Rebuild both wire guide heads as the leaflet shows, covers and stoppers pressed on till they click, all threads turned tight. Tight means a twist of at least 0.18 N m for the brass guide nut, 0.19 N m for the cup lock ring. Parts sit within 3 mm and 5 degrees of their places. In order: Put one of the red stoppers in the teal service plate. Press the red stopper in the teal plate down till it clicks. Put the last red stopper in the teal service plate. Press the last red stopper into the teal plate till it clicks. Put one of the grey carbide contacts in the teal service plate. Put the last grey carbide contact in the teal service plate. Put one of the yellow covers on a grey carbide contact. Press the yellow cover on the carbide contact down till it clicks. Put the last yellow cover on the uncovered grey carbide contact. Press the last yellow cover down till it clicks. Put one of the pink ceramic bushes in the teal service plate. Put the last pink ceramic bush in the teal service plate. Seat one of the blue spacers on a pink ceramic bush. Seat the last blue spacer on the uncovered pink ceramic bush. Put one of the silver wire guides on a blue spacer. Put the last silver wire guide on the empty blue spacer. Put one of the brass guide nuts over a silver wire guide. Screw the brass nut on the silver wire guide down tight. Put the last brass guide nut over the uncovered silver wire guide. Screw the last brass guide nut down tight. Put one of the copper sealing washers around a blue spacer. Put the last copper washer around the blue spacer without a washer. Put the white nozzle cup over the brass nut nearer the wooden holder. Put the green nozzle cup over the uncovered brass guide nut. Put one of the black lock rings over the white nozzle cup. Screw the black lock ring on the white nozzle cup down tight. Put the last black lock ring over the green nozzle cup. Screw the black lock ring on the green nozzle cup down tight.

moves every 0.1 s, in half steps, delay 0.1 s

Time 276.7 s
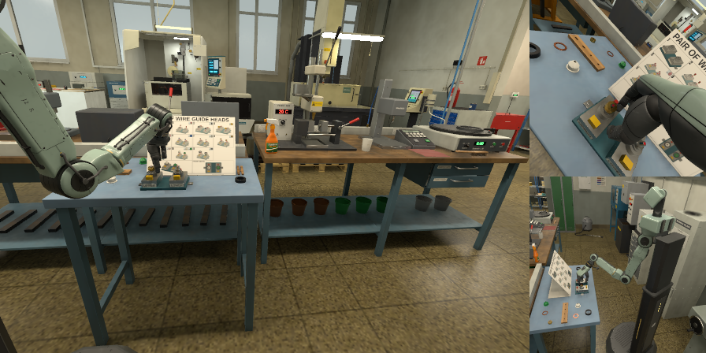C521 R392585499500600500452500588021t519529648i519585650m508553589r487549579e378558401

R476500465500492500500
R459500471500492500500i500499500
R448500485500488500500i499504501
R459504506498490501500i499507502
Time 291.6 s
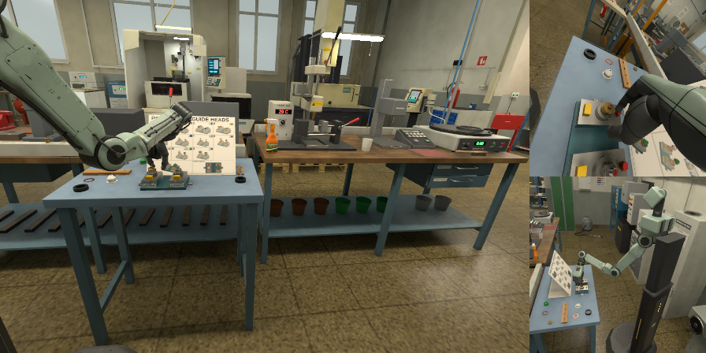C521 R389586506500600500405500531020t519529648i520582649m508553589r487549579e388548424

R476500480
R482500476
R491500485
R497500495
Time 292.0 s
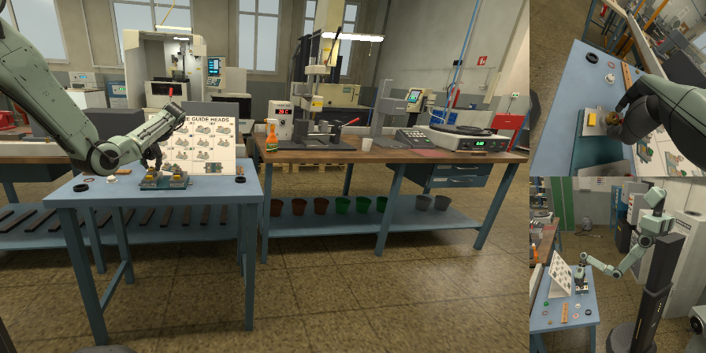C521 R384586502500600500405500532020t519529648i520583650m508553589r487549579e385550420

R500500500
hold
hold
hold
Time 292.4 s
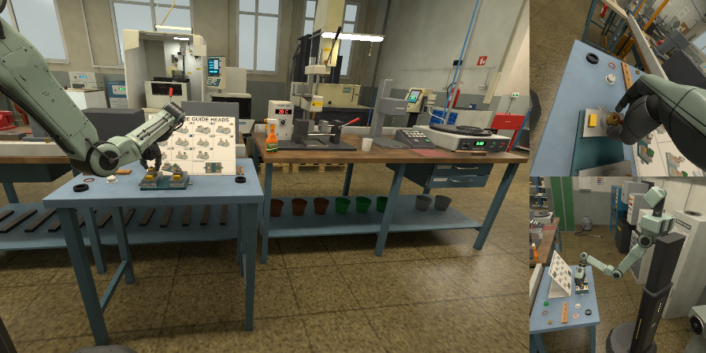C521 R384586502500600500405500531020t519529648i520583650m508553589r487549579e384551420

hold
R502500499
R511500495
R523498495
R530498510
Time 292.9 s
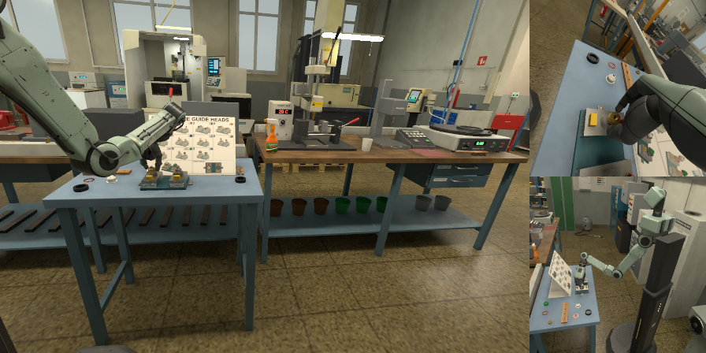C521 R385586501500600500405500531020t519529648i520583650m508553589r487549579e385551420

R533500527i500498500
R535500518i500495500
R533500496i500495500
R518500472i500498500
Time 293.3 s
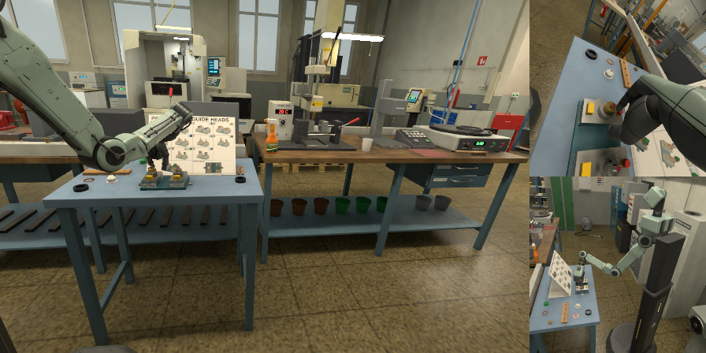C521 R391586504500600500405500531021t519529648i520585650m508553589r487549579e388548423

R503498456
R484502451
R466506448
R453506454i500504500
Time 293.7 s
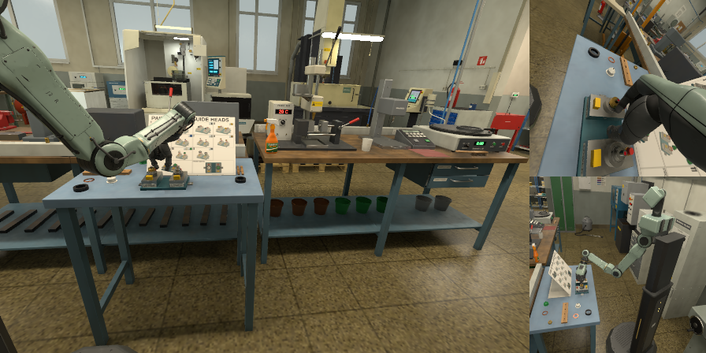C521 R395585500501600503406500534019t519529648i520580650m508553589r487549579e388551418

R452502480i499509501
R473500524i498511501
R496504550i499503500
R515504552i500499500
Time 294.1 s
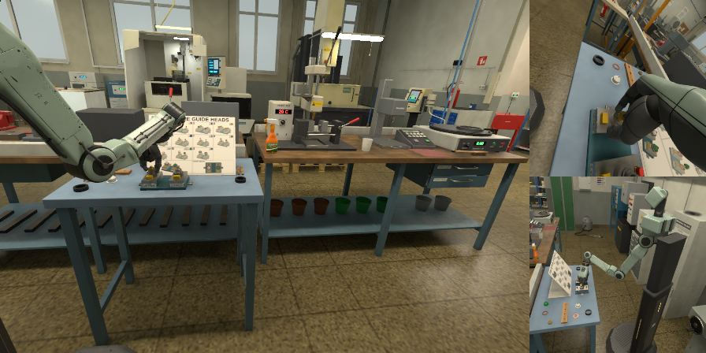C521 R387585495500600501405500532020t519529648i520583650m508553589r487549579e385552416

R526498543
R515496524i500494500
R496498512
R479500501i500499500
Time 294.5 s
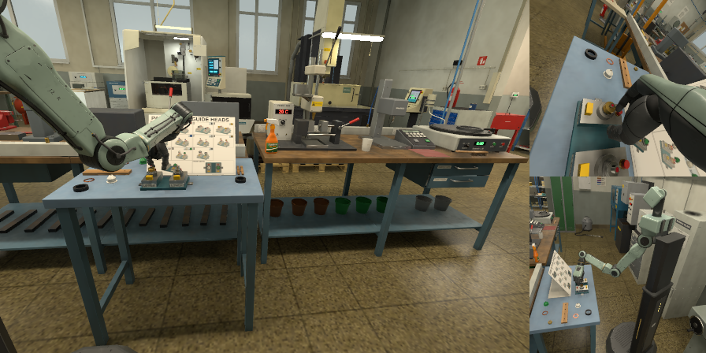C521 R390586505500600500405500531020t519529648i520584650m508553589r487549579e388548424

R473500491
R477500481
R482500476
R489500483
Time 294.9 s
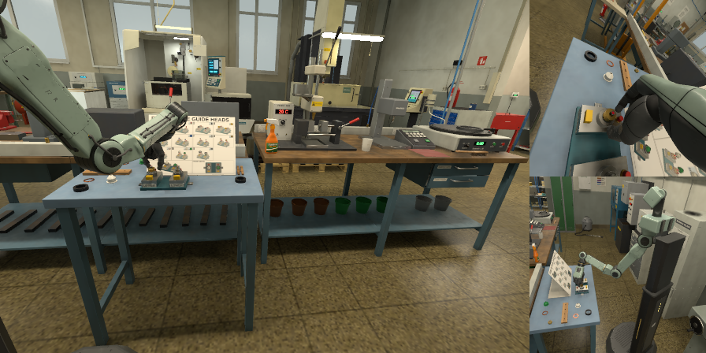C521 R385586504500600500405500531020t519529648i520583650m508553589r487549579e385550422

hold
hold
hold
hold
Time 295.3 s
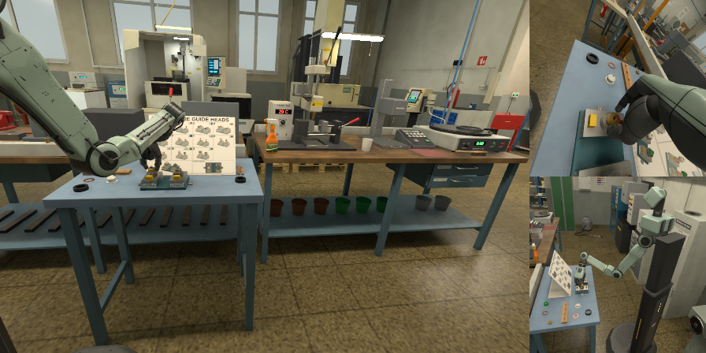C521 R384586502500600500405500532020t519529648i520583650m508553589r487549579e384551420

hold
hold
hold
R502500499
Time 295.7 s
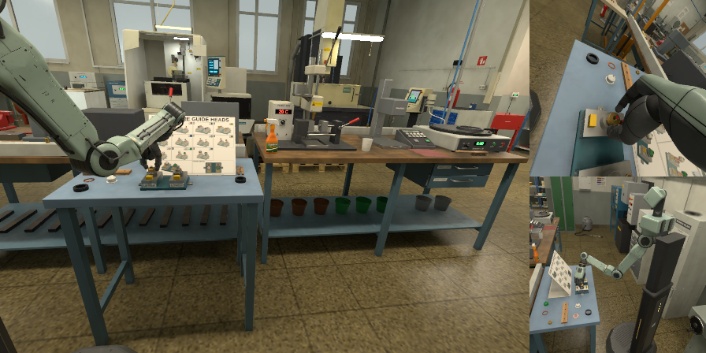C521 R384586502500600500405500531020t519529648i520583650m508553589r487549579e384551420

R513500494
R524500492
R530498510
R533500527i500498500
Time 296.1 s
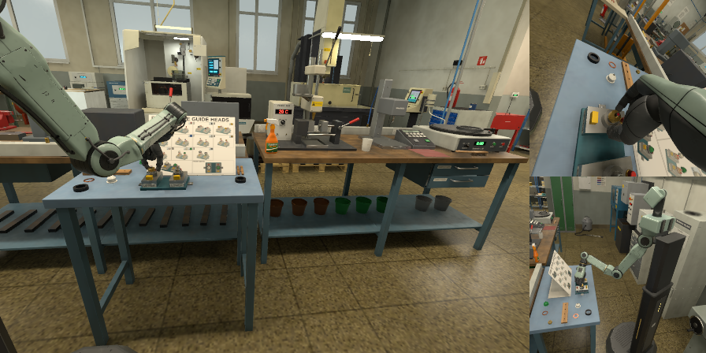C521 R386586501500600500405500531021t519529648i520586650m508553589r487549579e385551420

R536500520i500494499
R531500497i500494499
R518498472i500496499
R503498456i500499500
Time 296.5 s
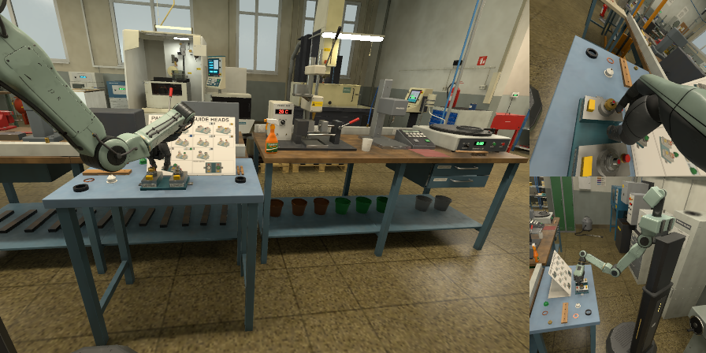C521 R392586504500600500405500531021t519529648i520584650m508553589r487549579e389548423

R484502451
R467504443
R452504445
R444504455
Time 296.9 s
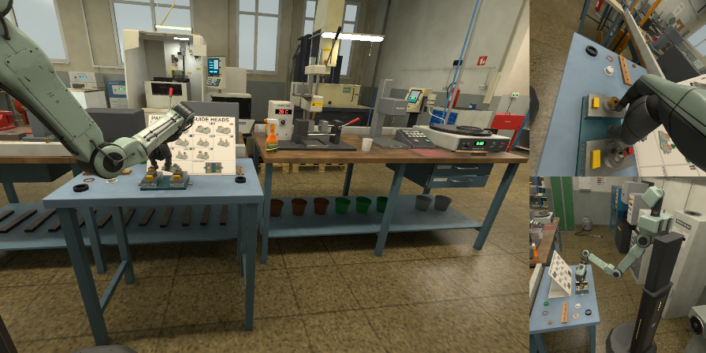C521 R395585501501600503407500536021t519529648i519586650m508553589r487549579e387551417

R495488484502500499500 B500500500
Ri500504500
Ri500502500
R496502498498492501500
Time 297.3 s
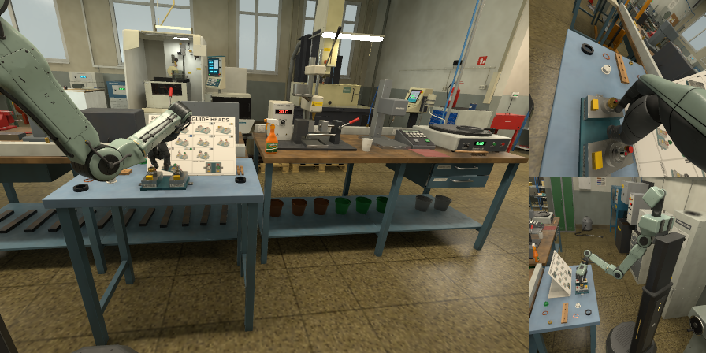C521 R395584501503600505409500542020t519529648i520582650m508553589r487549579e387552416

Ri499505501
R501506506498496501500i499506501
R498502501498496501500i498508501
R497500499497494502500i498509501
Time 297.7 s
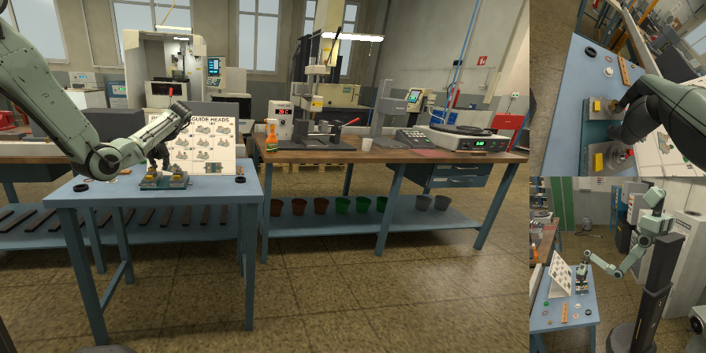C521 R394584499502600505407500538018t519529648i521579649m508553589r487549579e387552416

R498502501492490503500
R498502504492490503500i499509501
R498502504494492501500
R503506501496494500500t500499500i498509502
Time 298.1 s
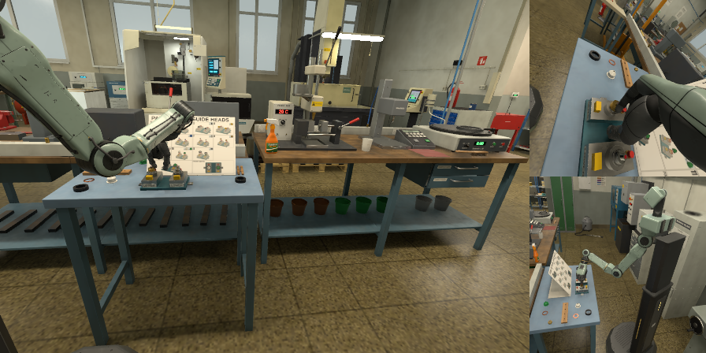C521 R394583499500600501405500532019t519529648i520581649m508553589r487549579e389550420

R518518496i498510502
R525524503
R511518526
R491506543
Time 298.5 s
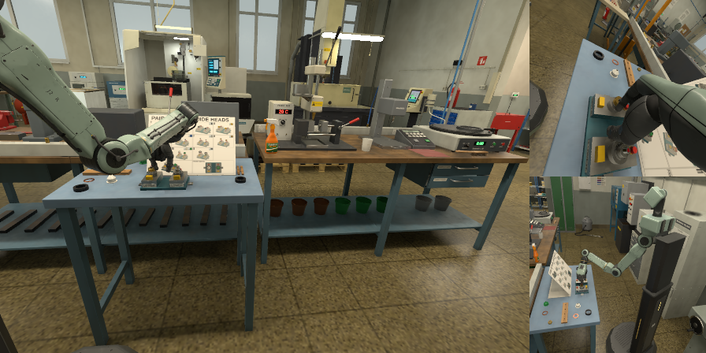C521 R398586499499600499404499529023t519528648i519587651m508553589r487549579e391549421

R473500540i500498499
R462498526i501494499
R457498506i501494499
R459498490
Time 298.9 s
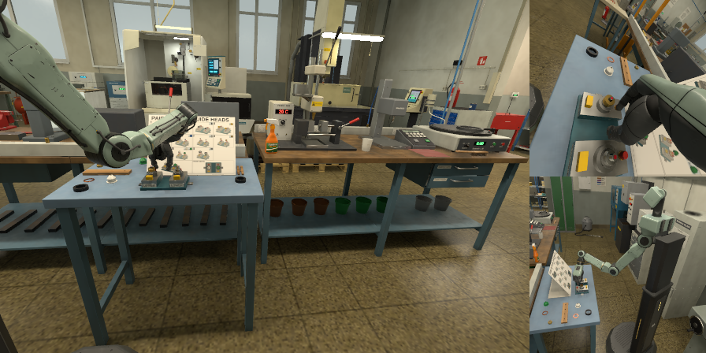C521 R393587507500600498404500529023t519528648i519588650m508553589r487549579e390546427

R465500477i500498500
R474500474
R487500482
R497500495
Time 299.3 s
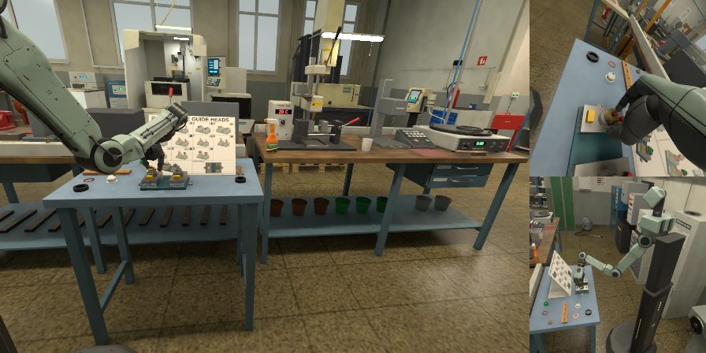C521 R385587503500600499404500530022t519528648i520585650m508553589r487549579e385550422

hold
hold
hold
hold
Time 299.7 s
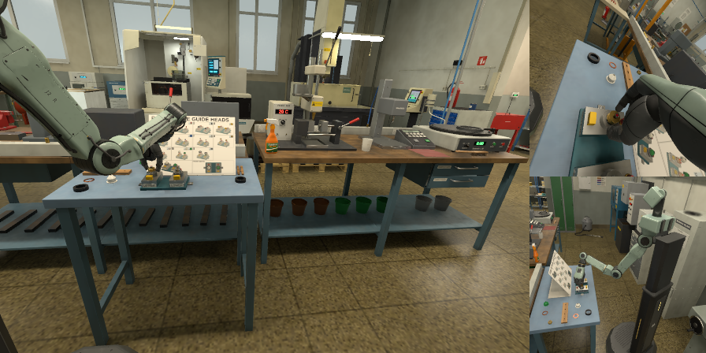C521 R385587502500600499404500530022t519528648i520585650m508553589r487549579e385550421

R497500495
R496500493503500501500t500501500i500497500
R495500496t501500500i500498500
Rt501507499i501492498m500500499r500500499
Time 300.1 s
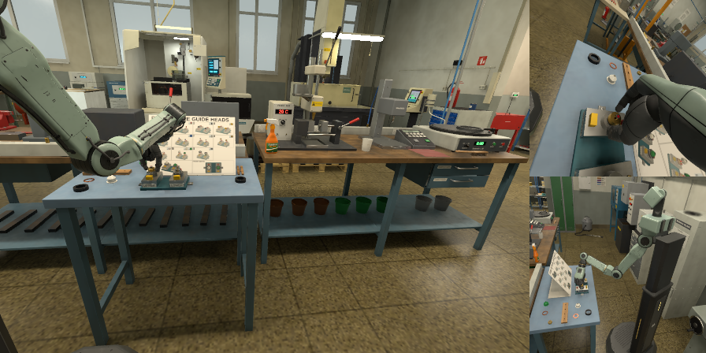C521 R384587502499600500404500530021t519528648i520584650m508553589r487549579e385551420

R500500500t500501500i500498500m499500500r500500501
Rt500499500
Rt500508498i501491498m500500499r500500499
Rt500500501i500499500m500500501r500500499
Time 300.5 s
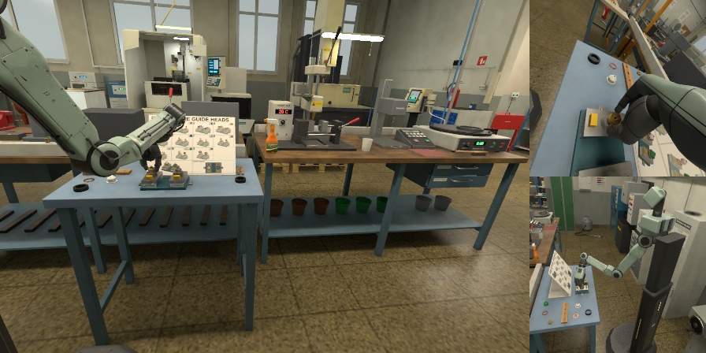C521 R384587502499600500404499530018t519530648i520581650m508552589r487548580e385551420

Rt500502501i500497501r500499500
Rt500502500i500498500m500500501r500500501
Rt501516496i502483495m500500497r500501497
Rt503527491i505474490m500500496r500500496
Rt503528491i505473490m500500496r500500496
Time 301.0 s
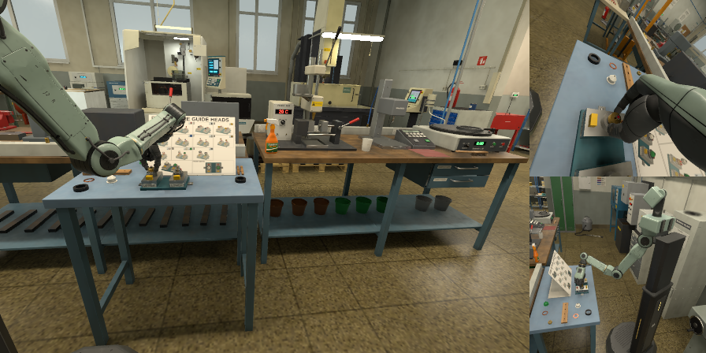C521 R384587502499600500404499530011t520534648i521575650m508552589r487549579e385551420

Rm500500496r500500497
Rm500500496r500500497
Rt502526491m500500496r500500497
Rm500500496r500501497
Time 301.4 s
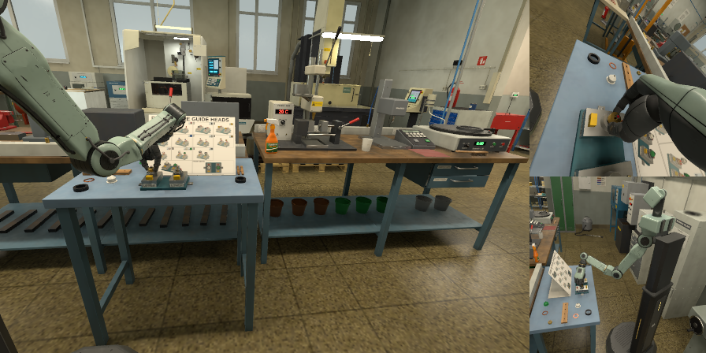C521 R384587502499600500405499530009t520535648i522575650m508553583r487549574e385551420

Rm500500496r500501497
R499500498500506500500
R499500498499538498500m500501497r500501497
R499500498499574498500
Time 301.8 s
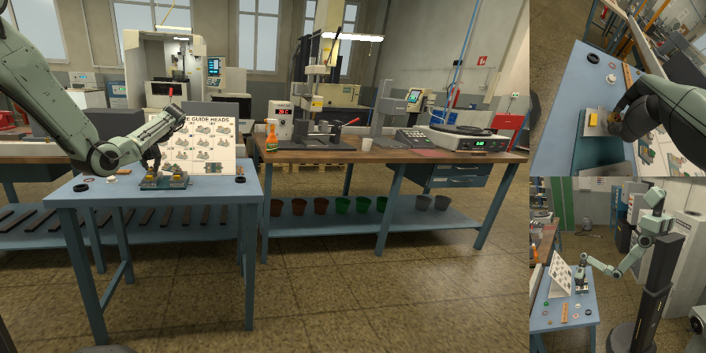C521 R384587502499600500405499532009t520535648i523575650m508553578r487550570e384551419

R501500497500586500500
R502500499502586499500t508526491i502475490m500501499r500501499
R503500501502582499500
R503500501502578499500t516525492
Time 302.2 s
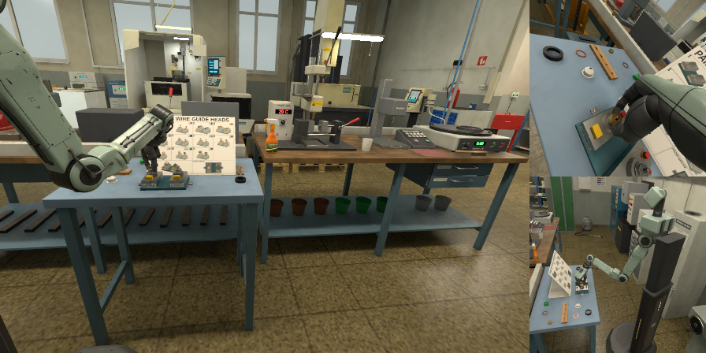C521 R384587501500600499439500579008t510537647i523574650m508554576r487551568e378558405

R500500496502570499500
R496498493502544499500
R491496494500516500500t516522493
hold
